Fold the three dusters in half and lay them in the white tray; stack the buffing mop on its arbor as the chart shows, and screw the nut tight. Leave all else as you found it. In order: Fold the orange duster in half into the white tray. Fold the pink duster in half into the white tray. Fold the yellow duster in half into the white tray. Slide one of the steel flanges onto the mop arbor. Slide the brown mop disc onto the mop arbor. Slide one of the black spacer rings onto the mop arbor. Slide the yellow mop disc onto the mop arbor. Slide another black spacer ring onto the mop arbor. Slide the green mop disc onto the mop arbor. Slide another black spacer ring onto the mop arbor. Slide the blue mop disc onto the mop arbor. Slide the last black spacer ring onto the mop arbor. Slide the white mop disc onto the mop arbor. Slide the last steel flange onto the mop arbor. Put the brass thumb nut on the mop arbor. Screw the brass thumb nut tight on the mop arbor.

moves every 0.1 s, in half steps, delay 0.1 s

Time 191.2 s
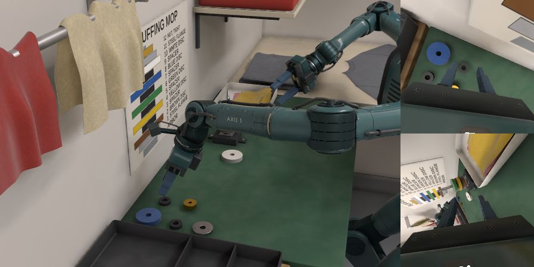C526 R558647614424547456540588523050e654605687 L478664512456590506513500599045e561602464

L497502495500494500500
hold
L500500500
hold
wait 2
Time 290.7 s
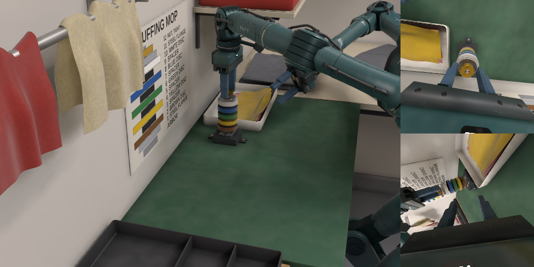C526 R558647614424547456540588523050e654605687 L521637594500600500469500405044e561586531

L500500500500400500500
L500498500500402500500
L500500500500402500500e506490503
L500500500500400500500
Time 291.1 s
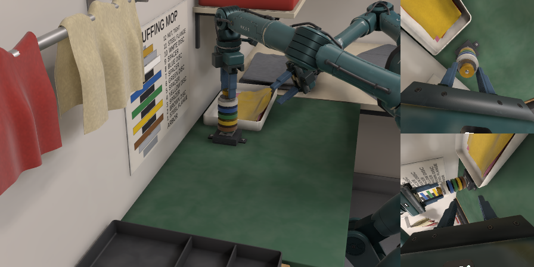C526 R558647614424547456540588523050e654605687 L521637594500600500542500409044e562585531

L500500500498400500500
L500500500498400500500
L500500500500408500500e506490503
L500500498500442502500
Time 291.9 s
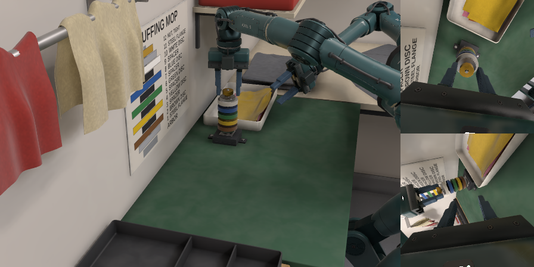C526 R558647614424547456540588523050e654605687 L521637594500600500599500487044e563582532

L500500500500500500460
L500500500500500500460
L500500500500500500467
hold
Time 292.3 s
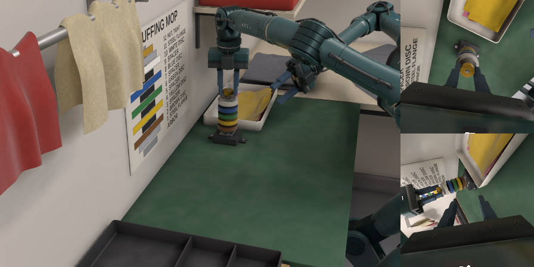C526 R558647614424547456540588523050e654605687 L521637594500600500599500487031e563582532

hold
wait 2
L500500500500534498500
L500500500500568498500
L500500500500582500500
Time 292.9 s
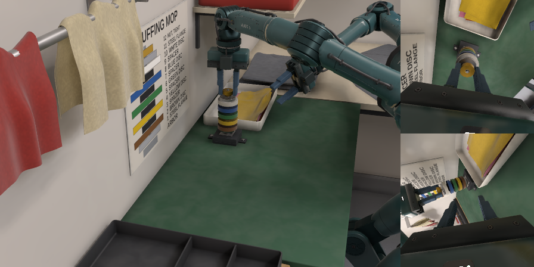C526 R558648614424547456540588523050e654605687 L520637594500600500595500470030e563583532

L502500500502582500500e495502495
L502500500500582498500
L502500500500582498500
L502500500500582498500e496506497
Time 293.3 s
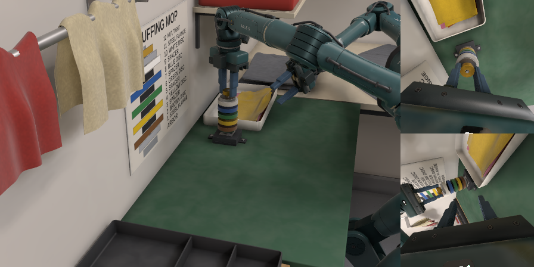C526 R558648614424547456540588523050e654605687 L520637594499600500561500421030e562584532

L502500500500582498500
L502500500500582498500
L502500500500584498500e498504500
L502500500500582498500
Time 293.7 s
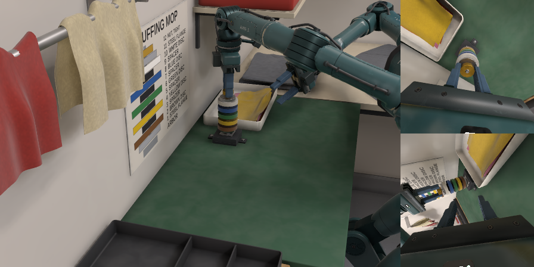C526 R557648614424547456540588523050e654605687 L520637594499600500503500400030e561586531

L502500500500582498500
L502500500500582498500
L502500500500582498500e498506500
L502500500500580498500
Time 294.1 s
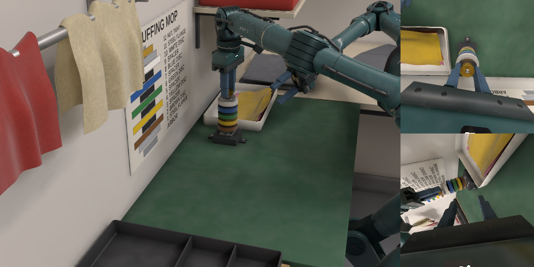C526 R558648614424547456540588523050e654605687 L520637594499600500445500417030e561587531

L502500500500582498500
L502500500500582498500e500502500
L502500500500582498500
L502500500500582500500
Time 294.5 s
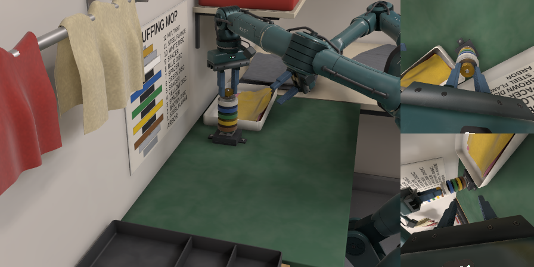C526 R558647614424547456540588523050e654605687 L520637594499600500407500463030e560588530

L502500500500582498500
L502500500500582498500
L502500500500582500500e500498500
L502500500500582500500
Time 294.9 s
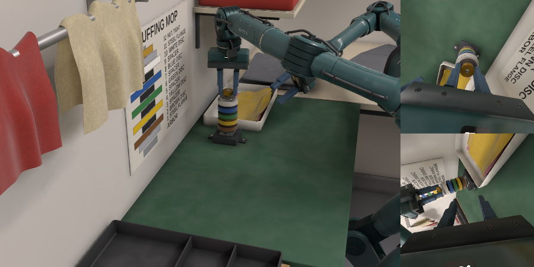C526 R558647614424547456540588523050e654605687 L520637594500600500403499524030e560589530

L502500500498582498500
L500500500498582498500
L502500498500582500500
L502500498500582500500e498500498
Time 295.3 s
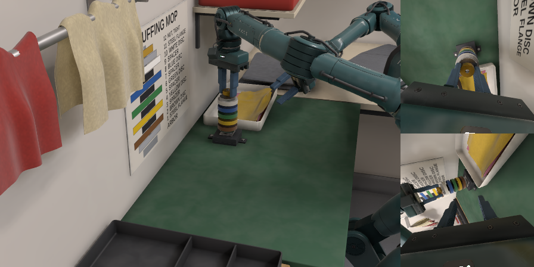C526 R558648614424547456540588523050e654605687 L520637594500600500435500576030e560590530

L500500500500582498500
L500500500498582498500
L502500500498582500500
L502500500500582500500e498502500
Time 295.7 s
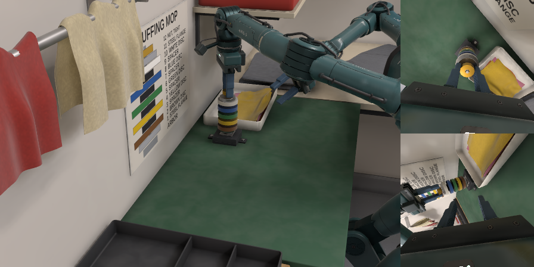C526 R558647614424547456540588523050e654606687 L520638594500600500490500600030e559591530

L500500500500582500500
L500500500500582500500
L500500500500576500500e500500500
L500500500500546500500
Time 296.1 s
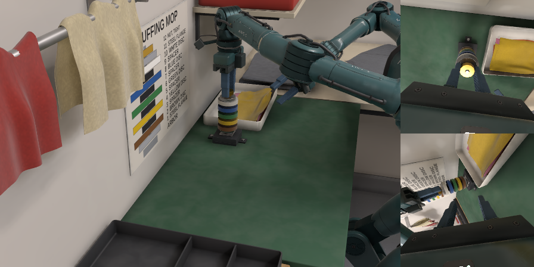C526 R558647614424547456540588523050e654605687 L521638594500600500549500587030e559592530

L500500500500518500500
hold
hold
L500500500500500500514
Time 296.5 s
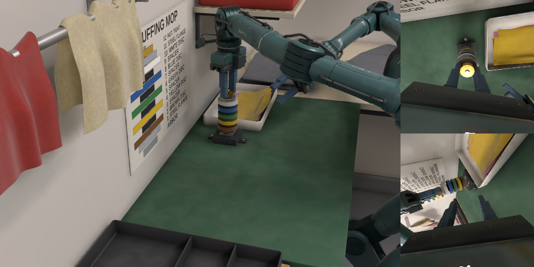C526 R558647614424547456540588523050e654605687 L521638594500600500561500579030e559592530

hold
hold
hold
hold
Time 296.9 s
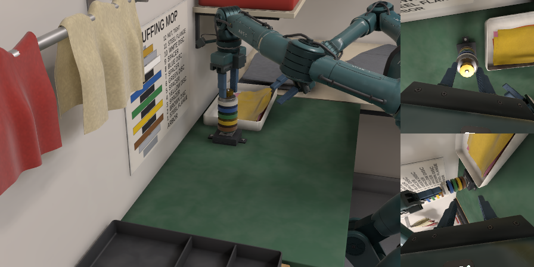C526 R558647614424547456540588523050e654605687 L521638594500600500561500579044e559592530

hold
L500500500500458500500
L500500500500416500500
L500500500500402500500e502492500
L500500500500400500500
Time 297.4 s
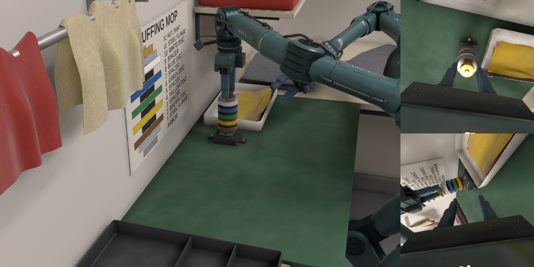C526 R558647614424547456540588523050e654605687 L521638594500600500526500597044e559592530

L500500500500400500500
L500500500500400500500
L500500500500402500500e502494500
L500500500500400500500
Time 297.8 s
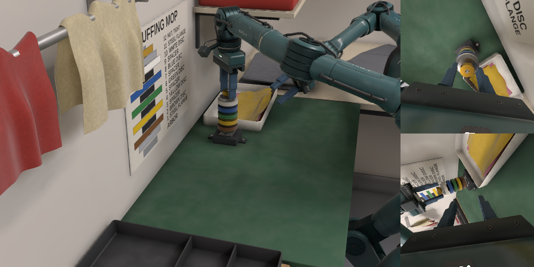C526 R558648614424547456540588523050e654605687 L521638594500600500453500588044e559591530

L500500500500400500500
L500500500500400500500e502494502
L500500498498400500500
L502500500500400500500e504490503
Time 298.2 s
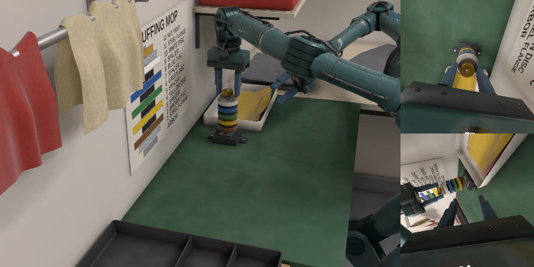C526 R558647614424547456540588523050e654605687 L520638594500600500406500533044e560590530

L500500500500400500500
L500498500500402500500
L500500500500400500500e502494500
L500502500500400500500
